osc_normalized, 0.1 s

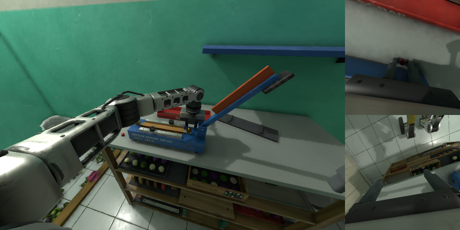R 319 -251 221, 0 0 -100, 0 100 0, 110. L 578 119 22, 1 0 -100, 17 -99 0, 30. Base. Camera 122 34 426, 77 32 -56, 38 -93 0

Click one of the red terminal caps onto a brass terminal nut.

[0.000, 0.000, 0.000, 0.000, 0.000, 0.000, -1.00, -0.002, 0.001, -0.016, 0.000, 0.000, 0.000, 0.46, 0.000, 0.000, 0.000]
